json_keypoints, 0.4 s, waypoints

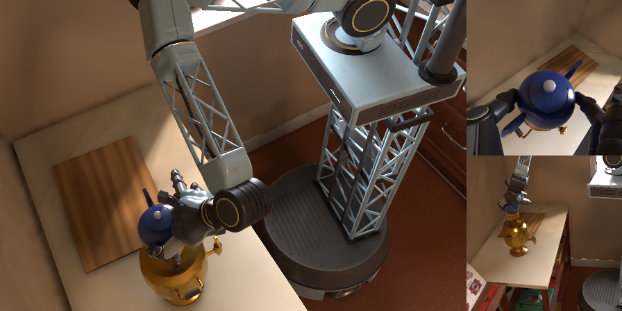R 664 289 1155, 54 -43 -72, -59 -80 3, 101, tips 0 -59 176, 30 125 157, 0 65 179, -30 124 157. Camera 646 802 2077, -17 -56 -81, -94 34 -4
{"arm": {"points": [598.8, 340.2, 1241.8, 700.0, 337.5, 1153.5, 628.2, 240.3, 1156.9], "thumb": [0.0, -59.1, 175.9], "index": [30.3, 124.9, 156.9], "middle": [0.0, 65.1, 179.3], "ring": [-30.3, 124.5, 156.8]}}

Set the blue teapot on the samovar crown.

{"arm": {"points": [597.9, 339.7, 1232.5, 694.9, 331.3, 1144.6, 632.2, 246.1, 1147.3], "thumb": [0.0, -39.4, 174.6], "index": [30.3, 124.9, 156.4], "middle": [0.0, 39.2, 179.6], "ring": [-30.3, 124.3, 157.1]}}
